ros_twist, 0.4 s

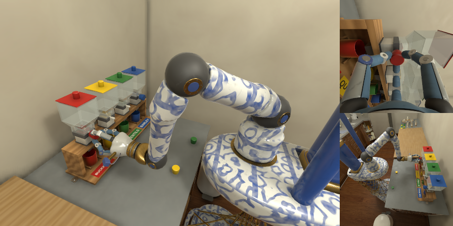R 622 166 179, 100 -2 2, -2 -50 87, 26, tips 0 -19 146, 19 11 146, -19 11 146. Base. Camera 209 567 609, 27 -82 -51, -93 -35 7

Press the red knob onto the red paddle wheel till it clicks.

twist: {linear: {x: 0.020, y: 0.001, z: 0.001}, angular: {x: 0.00, y: 0.00, z: 0.00}}
gripper: {position: 0.011}
thumb: {thumb_x: 0.000, thumb_y: 0.000, thumb_z: 0.000}
index: {index_x: 0.000, index_y: 0.000, index_z: 0.000}
middle: {middle_x: 0.000, middle_y: 0.000, middle_z: 0.000}
cmd_vel: {linear: {x: 0.000, y: 0.000}, angular: {z: 0.000}}
